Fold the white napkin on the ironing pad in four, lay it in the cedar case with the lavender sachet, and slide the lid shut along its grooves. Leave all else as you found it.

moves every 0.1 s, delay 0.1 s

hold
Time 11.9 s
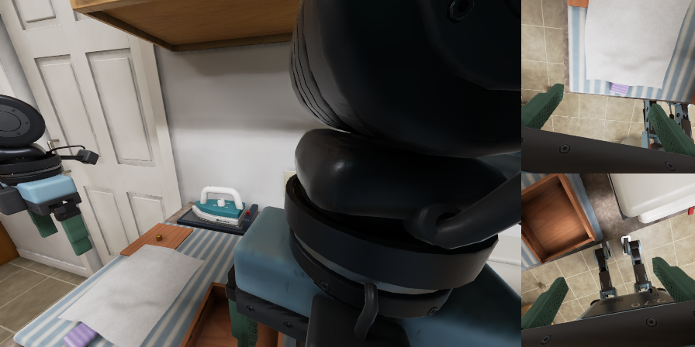C520 R510549268500600500593500462110e585513256 L408557317499600501593501462110e364514255 E522520

Re500505503
Re497513509
Re496519512
hold
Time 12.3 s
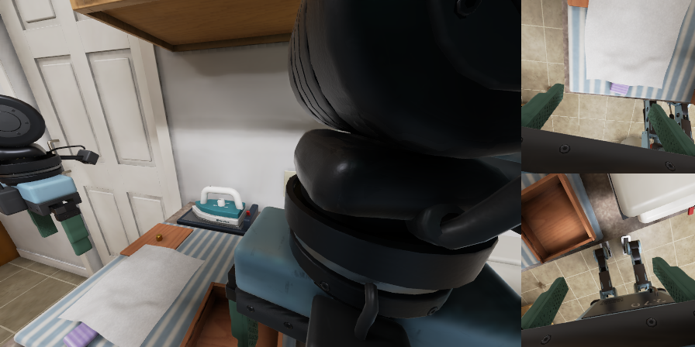C520 R510549268500600500593500462110e584518260 L408557317499600501593501462110e364514255 E522520

hold
hold
hold
hold
hold
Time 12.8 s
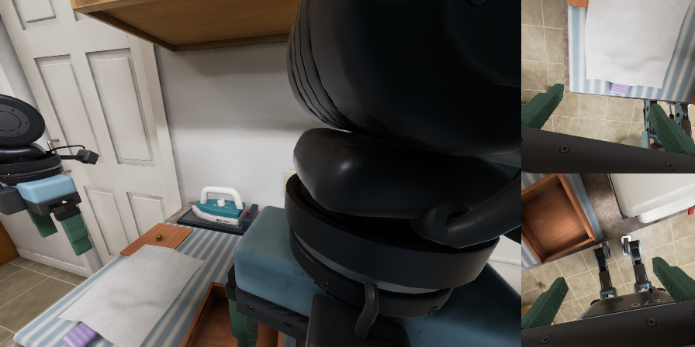C520 R510549268500600500593500462110e584518260 L408557317499600501593501462110e364514255 E522520

B500502500
B500505501
B500509502
B500513503
B499516503
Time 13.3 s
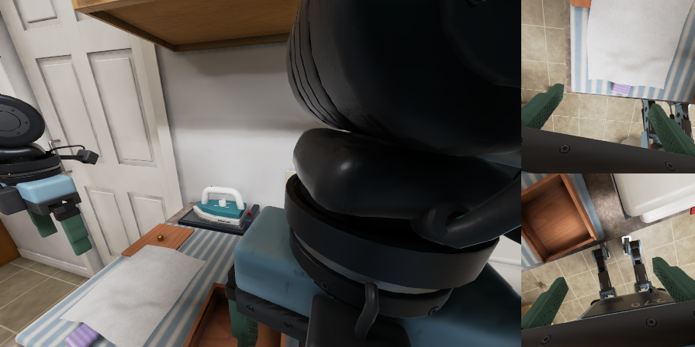C520 R510549268500600500593500462110e584518260 L408557317499600501593501462110e363514255 E522520

B499519504
B499522504
B500525505
B500527506
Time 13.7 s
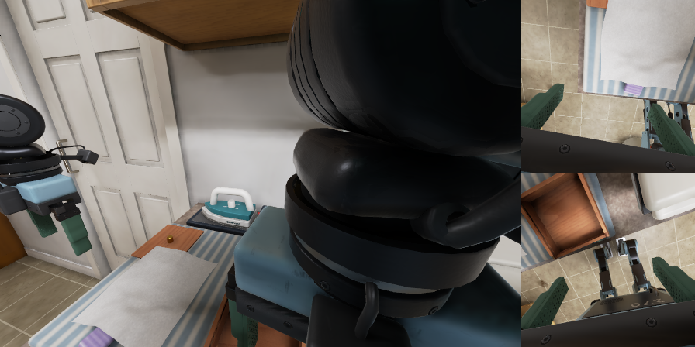C520 R510549268500600500593500462110e582518261 L408557317499600501593501462110e362514255 E522520

B499529506
B499532506
B499534507
B499535507
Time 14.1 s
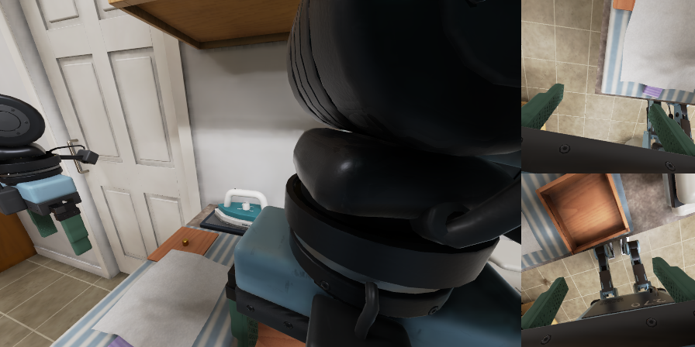C520 R510549268500600500593500462110e584518260 L408557317499600501593501462110e363514255 E522520

B499536507
B499538508
B499539508
B499539508
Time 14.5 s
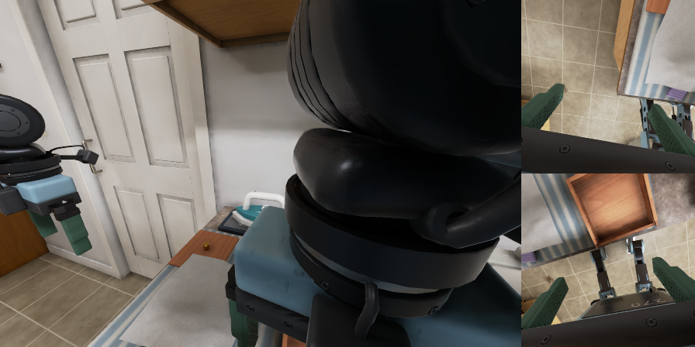C520 R510549268500600500593500462110e584518260 L408557317499600501593501462110e363514255 E522520

B499539508
B498539508
B498538508
B499537507
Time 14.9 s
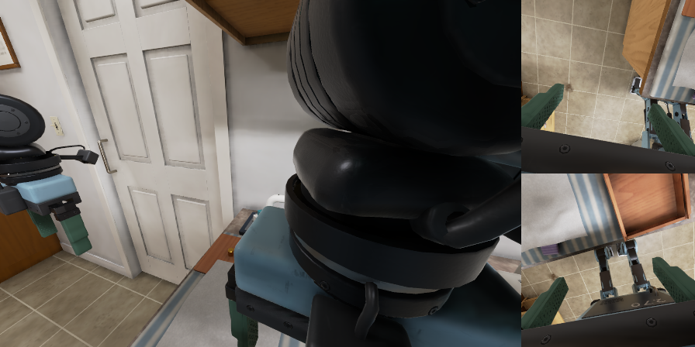C520 R510549268500600500593500462110e584518260 L408557317499600501593501462110e364514255 E522520

B499537507
B499536507
B499534507
B499532507
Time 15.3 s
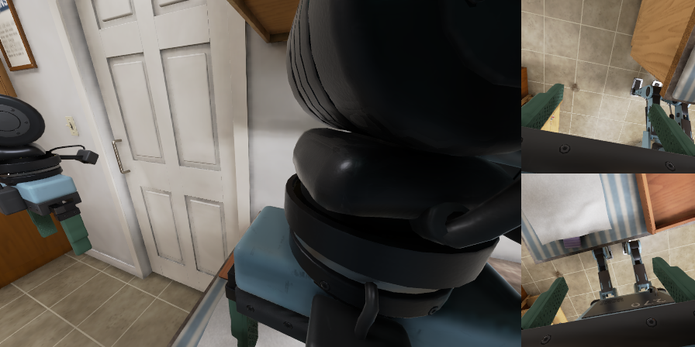C521 R510549268500600500593500462110e582518261 L408557317500600501593501462110e362514255 E522520

B499531506
B500528506
B500525505
B499522505
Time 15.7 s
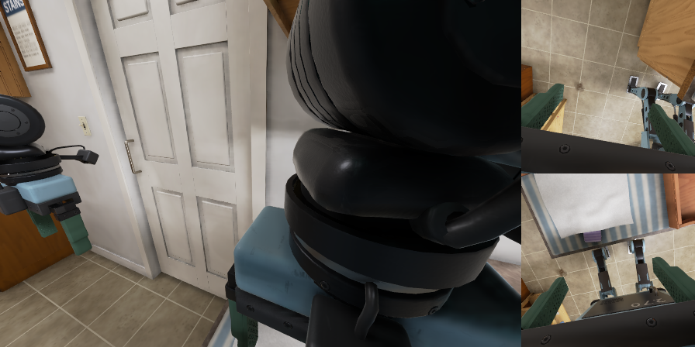C520 R510549268500600500593500462110e583518260 L408557317500600501593501462110e363514255 E522520

B499520504
B500516503
B500513502
B500510502
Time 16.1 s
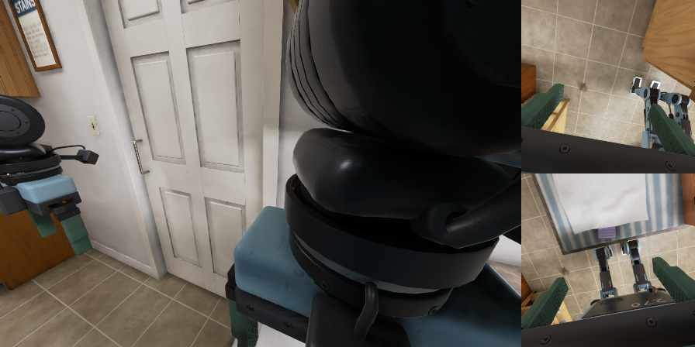C520 R510549268500600500593500462110e584518260 L408557317500600501593501462110e364514255 E522520

B500507502
hold
hold
hold
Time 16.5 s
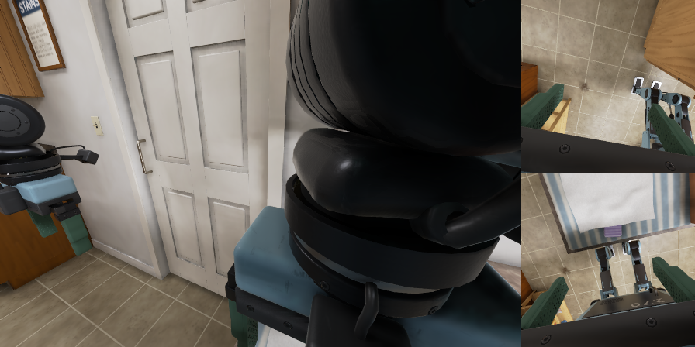C520 R510549268500600500593500462110e584518260 L408557317500600501593501462110e364514255 E522520

E496504
E480522
E459545
E445560
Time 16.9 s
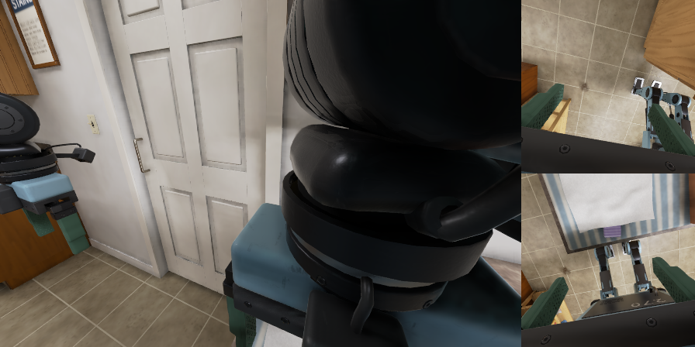C522 R510548268500600500593500464110e583518262 L406557315499600501593501464110e363513252 E521521

E451554
hold
hold
hold
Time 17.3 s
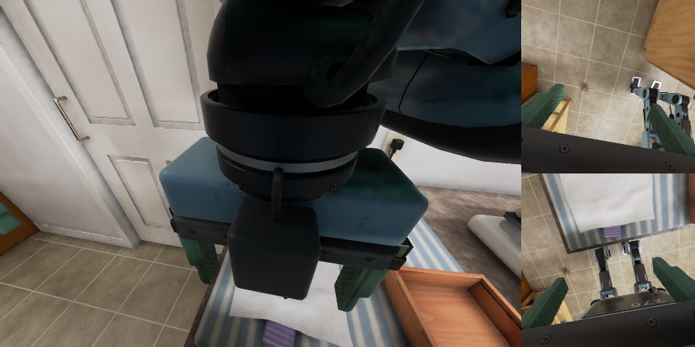C535 R501544270500600500599500484110e575513279 L390552295499600501599501484110e361508225 E509534

hold
hold
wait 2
R503503500500504500496e507494496 L500500500500500500484
R507506500500509500490e513489492 L500500500500500500468
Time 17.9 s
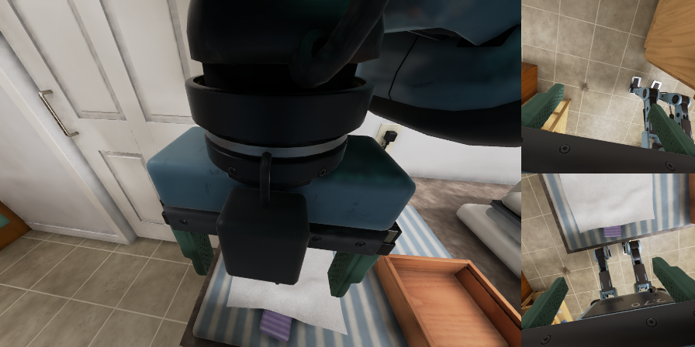C536 R501543271500600500599500485110e574513280 L389552294499600501599501485110e361508223 E508535

R510509501500513500500e516493493
R512512501500516500493e517498495 L500500500500500500475
R514513501500518500500
R514513501500518500493 L500500500500500500482
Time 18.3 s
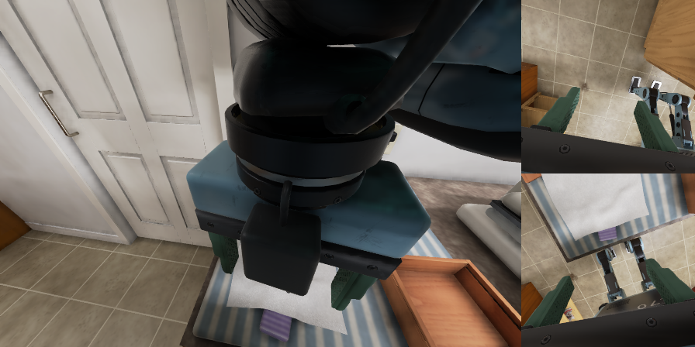C536 R505547271500600500595500468093e580510278 L389552294499600501599501485064e361508223 E508535

R514513502500518500500
R513512502501517500493 L500500500500500500482
R513513501501517500500
R513513500500517500493
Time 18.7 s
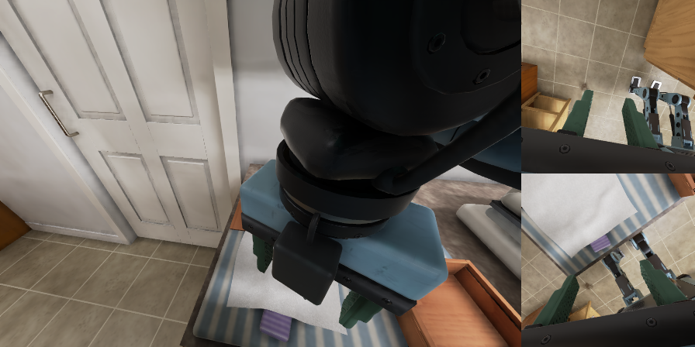C536 R511554272500600501581501441079e589512275 L389552294499600501599501485030e361508223 E508535

R514513501500518500500e516501493
R514513502500518500494e516500492
R514512501500518500500
R513512501500517501493
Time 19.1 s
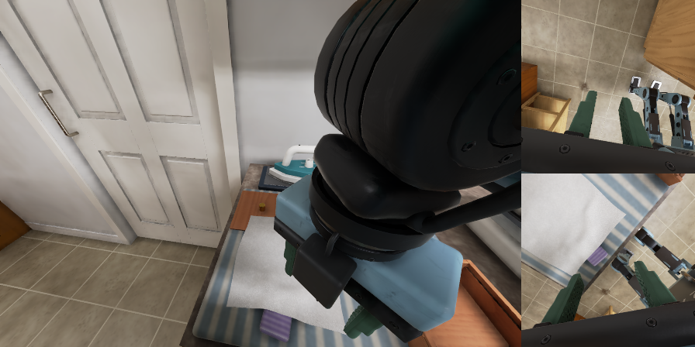C536 R517558272500600501565501424066e594512273 L389551294499600501599501485030e361508223 E508535

R514513501500517500500
R514513501500518500493
R514513501501518500500
R513512501501517500493
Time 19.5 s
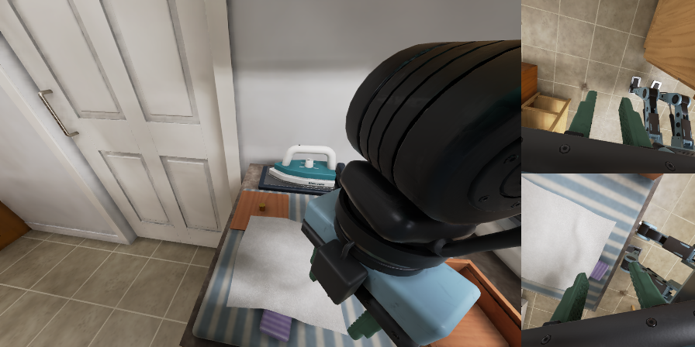C536 R523565272500600501539501408052e602514270 L389551294499600501599501485030e361508223 E508535

R513512501500517500500
R513513502500518500493e513501492
R513513502500518500500
R512513501500518500493
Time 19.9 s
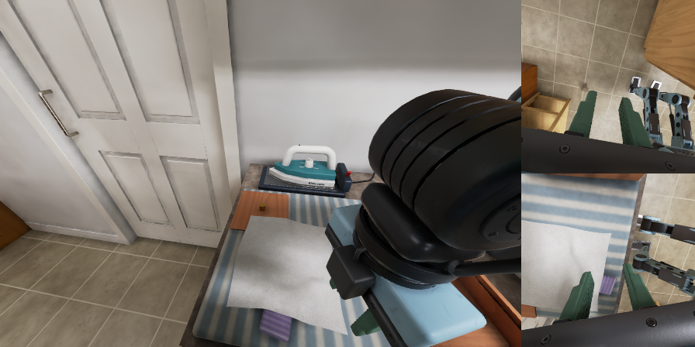C536 R528570273500600501517501401038e606515267 L389551294499600501599501485030e361508223 E508535

R510514500500517500500
R508516501501516500500
R505521502500512500500
R503526501500507500500
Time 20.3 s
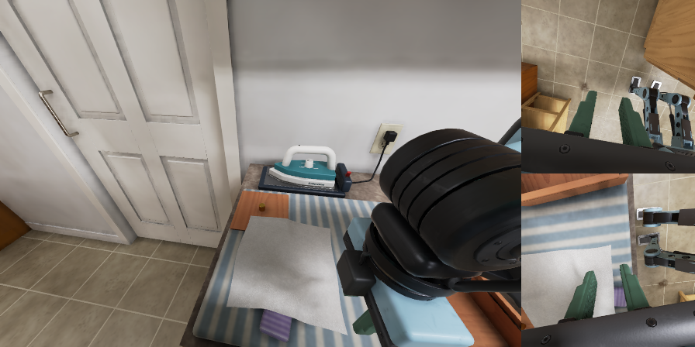C536 R533576273500600502491502400031e610517265 L389552294499600501599501485030e361508223 E508535

R500526501e497511506
R497522501e496507506
R496513500
hold
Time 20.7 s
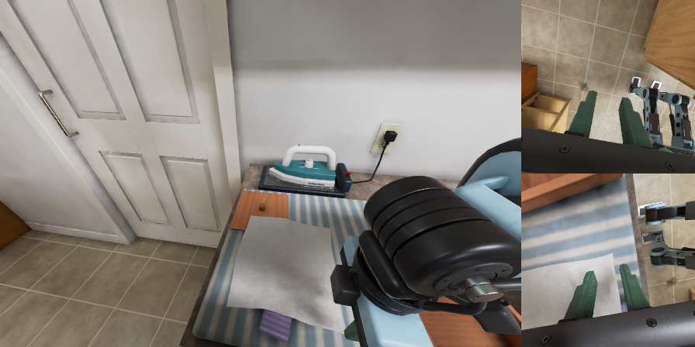C536 R533586274500600502485502401031e609522268 L389552294499600501599501485030e361508223 E508535

hold
hold
hold
L500502500
L501504500500501499500
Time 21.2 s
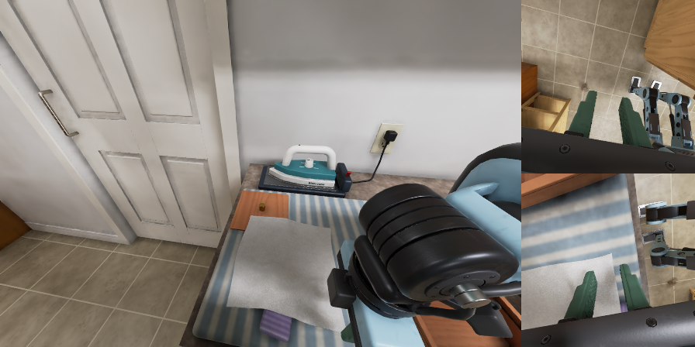C536 R533587274500600502485502401031e609522268 L389552294499600501599501485030e361508223 E508535

L502507500499501497500e494510501
L503511501499502496500e492515504
L504514501499502495500e491519505
L506516502499503495500e491521506
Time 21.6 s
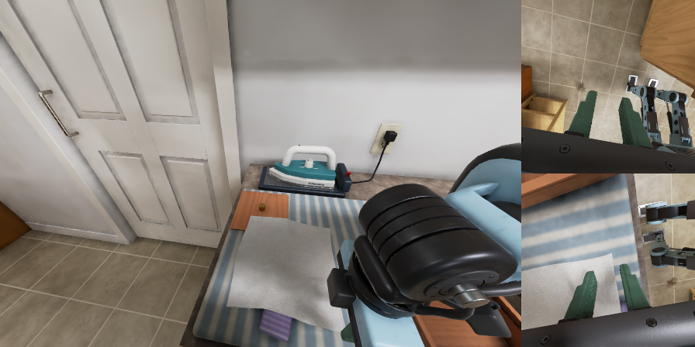C536 R533588274500600502485502401031e609522268 L391556294505600499598495483030e358514225 E508535

L509518502499504494500e491524508
L512521503499506493500e491527510
L515522504499507492500e491531512
L519523505499508492500e493534518
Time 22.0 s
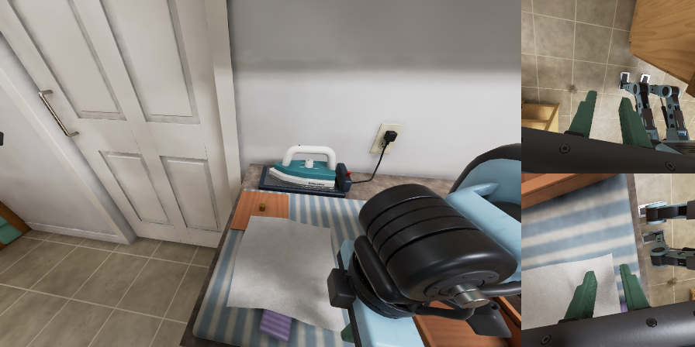C536 R533587274500600502485502401031e609522268 L394564295513599498596486476030e355522228 E508535

L524523506499509492500e495534521
L529523506499510493500e497535524
L534522506499512493500e500535528
L538520506500514493500e504536532
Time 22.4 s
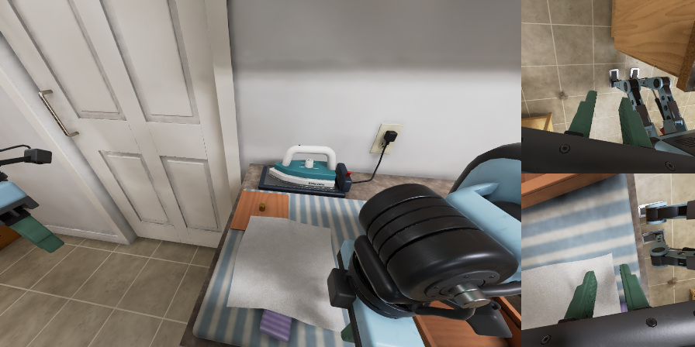C536 R533587274500600502485502401031e609522268 L405574298524597493590475463030e353537236 E508535

L541518506500515493500e507534535
L545516505500516494500e511530537
L548512504502517495500e517525541
L550509501502519496500e520523542
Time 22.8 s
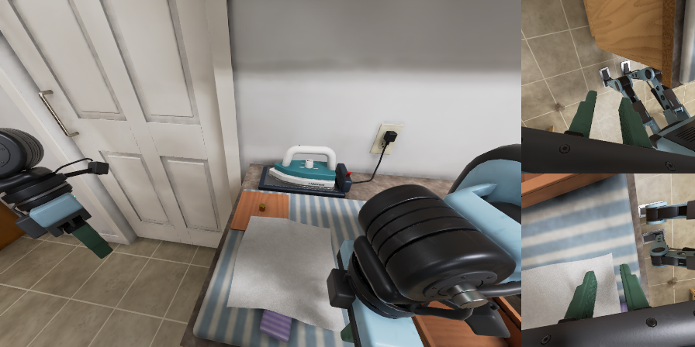C536 R533588274500600502485502401031e609522268 L424582300531594487576467444030e357552252 E508535

L551506498503520497500e523518542
L551504496504520499500e529513544
L550502494505520500500e530509542
L548501492505520500500e533504540
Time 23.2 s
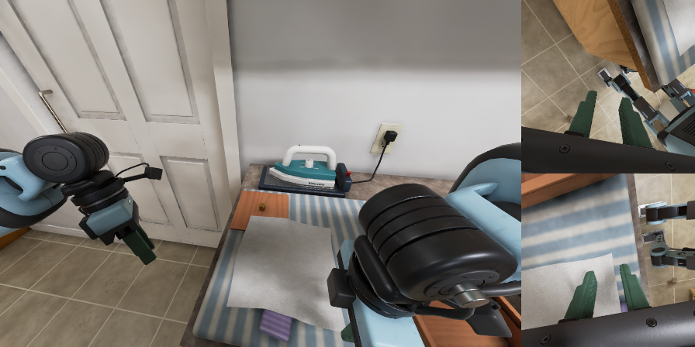C536 R533587274500600502485502401031e609522268 L446584299528594482555469422030e367560270 E508535

L545500490506520501500e535500538
L541498488507519502500e537496535
L538498486507518503500e536492531
L534499486507518504500e536489528
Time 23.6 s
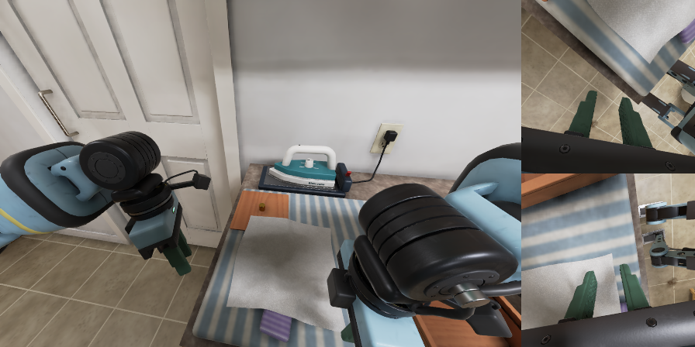C536 R533587274500600502485502401031e609522268 L467584294519597484527479406030e386559291 E508535

L530499486507517504500e534488524
L526499486507516504500e534487521
L523499486507515504500e533486518
L519500488507513504500e530487514
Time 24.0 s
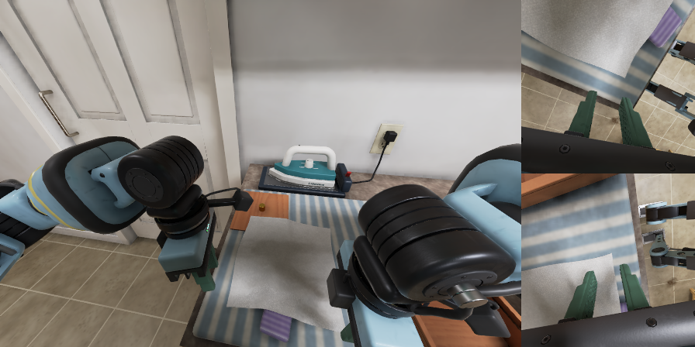C536 R533587274500600502485502401031e609522268 L479583288509599491504491401030e401553300 E508535

L516500489506511504500e527487511
L513501490505510504500e523488509
L510501492505508503500e518490507
L507500494504506503500e515491505
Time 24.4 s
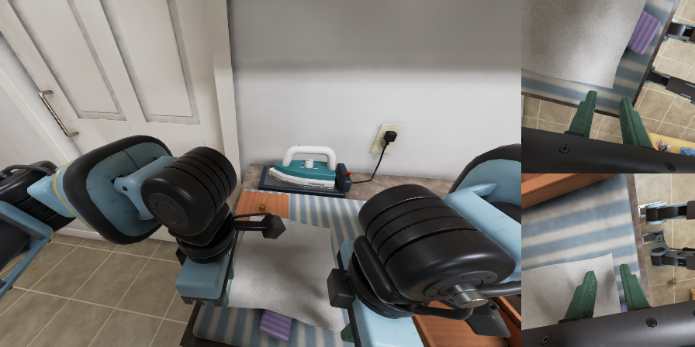C536 R533588274500600502485502401031e609522268 L484584284503600498491498400030e410549303 E508535

L505500496503505502500e511493503
L503500497502503501500
L501501498
hold
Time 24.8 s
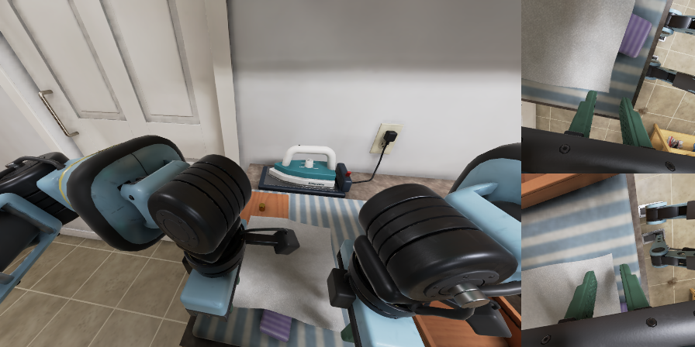C536 R533587274500600502485502401031e609522268 L486584283500600502485502401030e415546305 E508535

hold
hold
R501505500500501500500 L500506501500501500500
R501514500500502500500 L501517502500502500500
R501520500500502500500 L501526503500503500500
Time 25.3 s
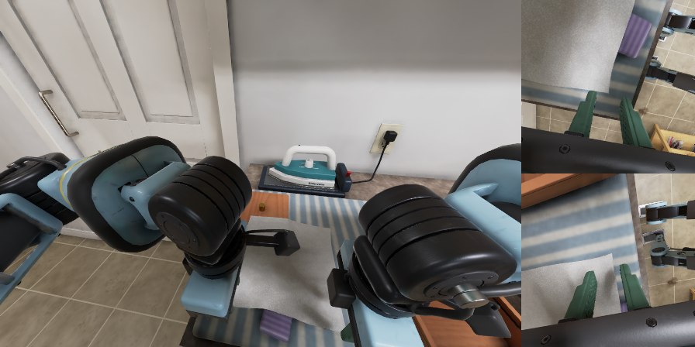C536 R533589274500600502484502401031e609524269 L486586283500600502484502401030e415548305 E508535

R501520500500502500500 L500527503
R501515500500502500500 L500521502500502500500
R500508500 L500511501
R500503500 L500504500
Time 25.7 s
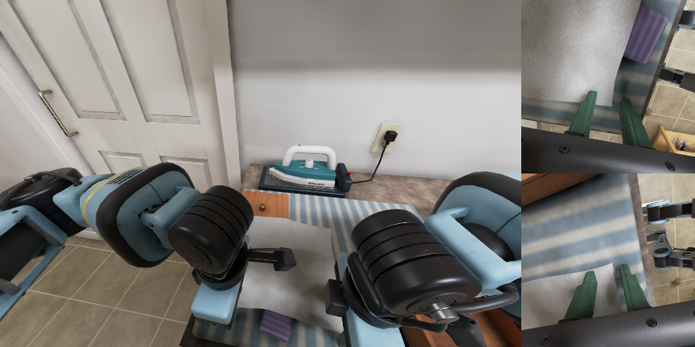C536 R533596274500600502481502402031e609527270 L486595284500600502481502402030e414554304 E508535

R500503500 L500502500
R500503500 L500503500
R500503500 L500503500
hold
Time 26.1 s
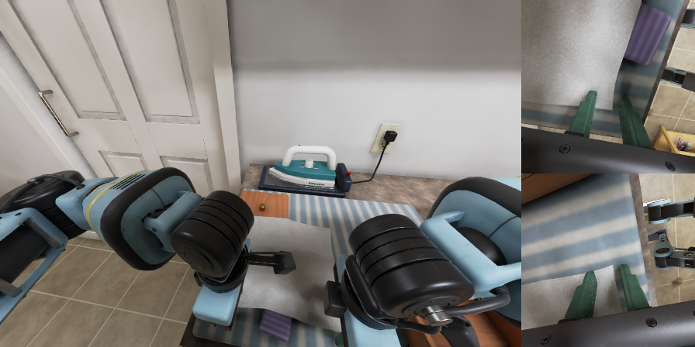C536 R533597274500600502481502402031e609528270 L486597284500600502480502402030e414554305 E508535

hold
R500503501500500500491 L500503501499500500492
R501503502 L500502503
R501502503499500500491 L501502503499500500492
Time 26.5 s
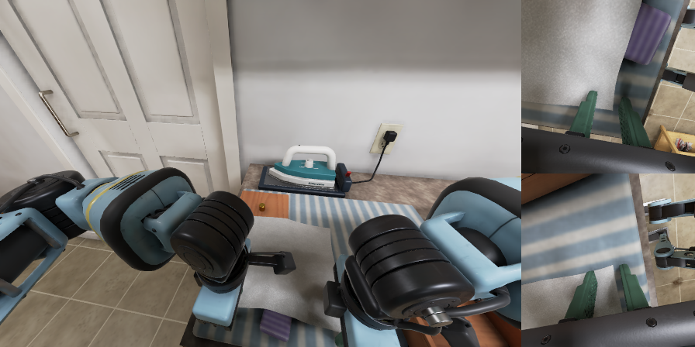C536 R533597274500600503481503402024e609528270 L487597284500600502481502402023e414554305 E508535

R501502503 L501503504
R501503503499500500492 L501503504499500500492
R501503505 L501502505500500500493
R501503504499500500495 L501502504500500500495
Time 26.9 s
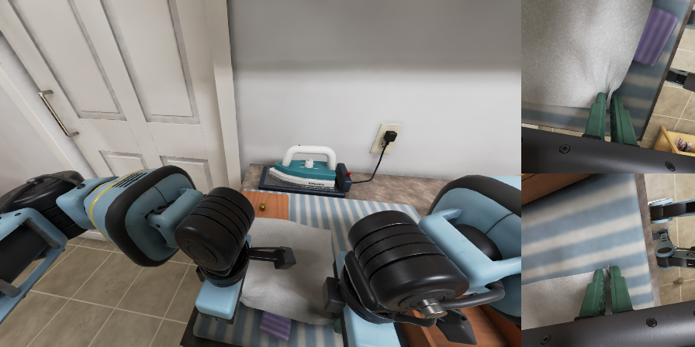C535 R533597276500600502481502402006e609528270 L487597286500600502481502402005e414554305 E508535

R502502505 L501503505
R502502505 L501503504
hold
hold
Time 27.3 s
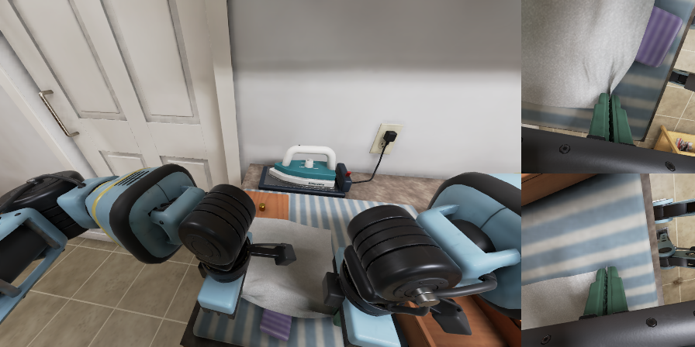C535 R534597277500600501481501402002e610529270 L487597287500600502481502402002e414554305 E508535

L500503502
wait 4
R501492508497500500500 L501493508496500501500
R503482514493500501500 L502483515493499501500
R504476520491500502500 L503476520491499502500e500478501
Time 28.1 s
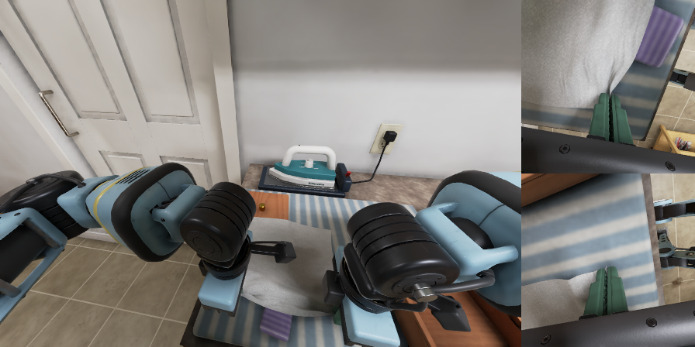C535 R534596278500600500481500402002e610529270 L487595288500600500481500402002e414554305 E508535

R504474523490500502500 L503474522490500502500e503473501
R504476526490500502500 L504476526490500502500e507479502
R504482529490500502500 L504481529490500502500e509481502
R505487532490500502500 L505485532490500502500e512481502
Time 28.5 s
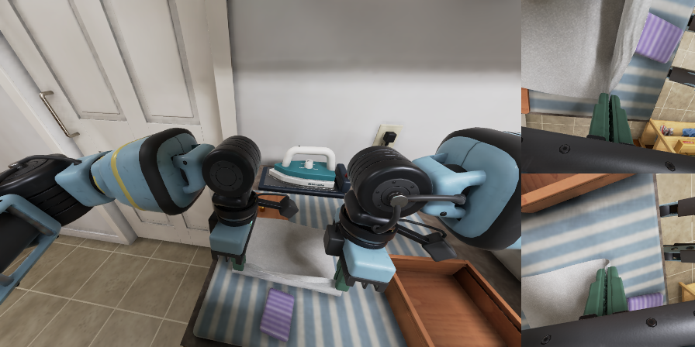C535 R536586288497599486481485403002e610527269 L489585298497599485481485403002e415546305 E508535

R506491534490500502500 L506489534491500502500e516481502
R506498534490500502500 L505496535491500502500e520489503
R506502534490500502500 L505501535491500502500e522494503
R506508533490500501500 L505508534490500502500e526497503
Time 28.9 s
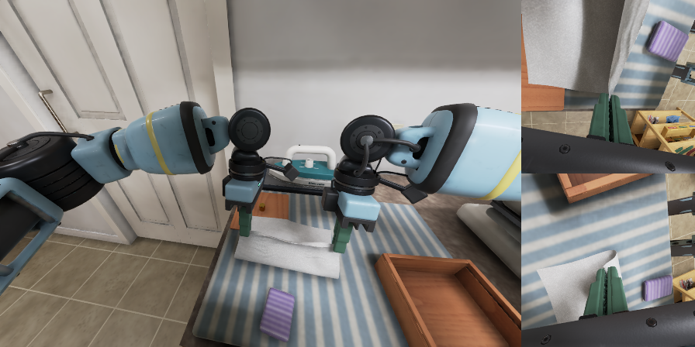C536 R538581302494595471482470406002e604529274 L491580312494595470482470406002e422538306 E508535

R505514532490500501500 L505512532490500502500e529497502
R505519529490500502500 L504517529490500502500e532504502
R505523526490500502500 L504522526490499502500e536511502
R504523520491500501500 L503524521491499502500
